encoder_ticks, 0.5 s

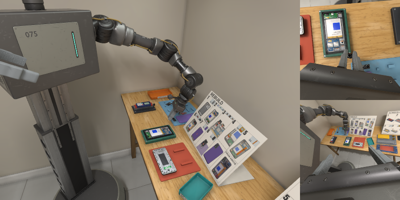R joints 81 60 -34 140 -65 30 -69, 369 -168 590, 10 81 -57, 99 -14 -3, 110. L joints 55 58 -89 67 -73 17 133, 359 491 83, -32 -33 -89, -63 78 -7, 15. Torso joints 916. Base. Camera 805 -266 719, -54 67 -51, 77 64 2
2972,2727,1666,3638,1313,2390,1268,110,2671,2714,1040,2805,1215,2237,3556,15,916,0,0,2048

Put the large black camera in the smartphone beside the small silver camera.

2973,2727,1666,3638,1312,2390,1268,110,2613,2660,1087,2716,1219,2316,3706,10,916,0,0,2048
